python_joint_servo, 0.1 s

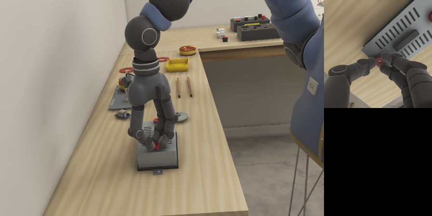R joints 149 -5 -137 100 -28 50 -17, 687 144 75, 0 0 -100, -82 -57 0, 8, tips 0 -15 176, 15 15 178, -15 15 178. Torso joints 445. Camera 755 906 494, -11 -91 -40, -98 16 -9
arm.servo_j([2.602, -0.083, -2.391, 1.750, -0.489, 0.868, -0.288])
arm.gripper.move(0.008)
arm.move_thumb(0.000, -0.015, 0.176)
arm.move_index(0.015, 0.015, 0.178)
arm.move_middle(-0.015, 0.015, 0.178)
torso.move(0.445)

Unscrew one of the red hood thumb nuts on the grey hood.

arm.servo_j([2.646, -0.127, -2.464, 1.755, -0.347, 0.887, -0.693])
arm.gripper.move(0.000)
arm.move_thumb(0.000, -0.009, 0.173)
arm.move_index(0.015, 0.008, 0.176)
arm.move_middle(-0.015, 0.009, 0.176)
